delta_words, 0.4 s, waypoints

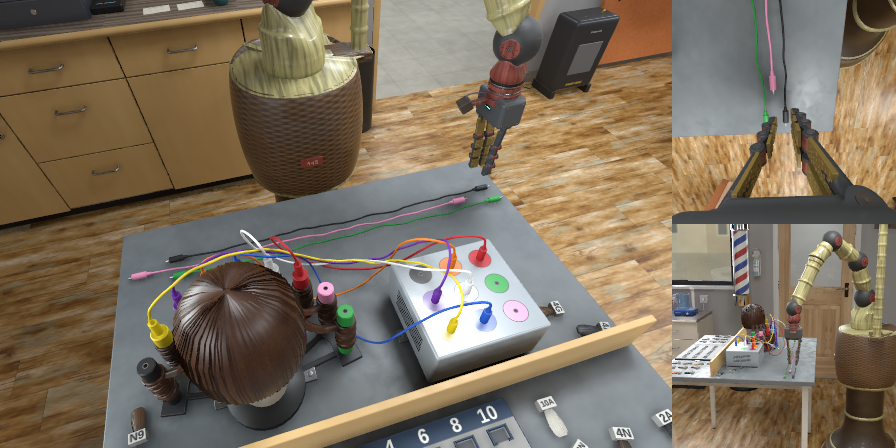R 325 582 718, 3 100 0, -28 1 96, 22. Base. Camera 674, -2 74 68, 100 2 0

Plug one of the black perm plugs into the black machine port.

R right 3 down 66 away 4 cw 1 B500500500
